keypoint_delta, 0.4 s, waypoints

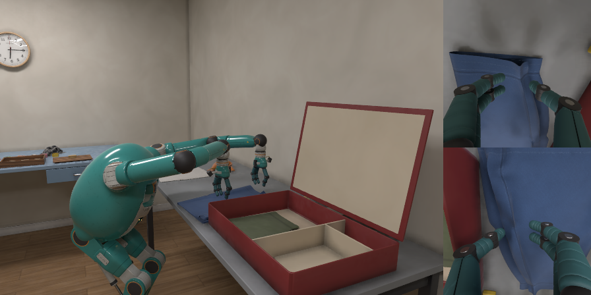R 6 516 1520, 1 100 1, -58 0 82, 40, tips 0 -29 146, 12 28 147, -12 28 147. L 214 522 1737, 2 100 1, 56 -1 -83, 39, tips 0 29 145, 12 -28 147, -12 -28 147. Base. Camera 608, 0 18 98, 100 0 0

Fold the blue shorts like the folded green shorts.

R542535520502500495489500496t500500500i500500500m500500500 L510531497500500496490500500t500500500i500500500m500500500 B500500500
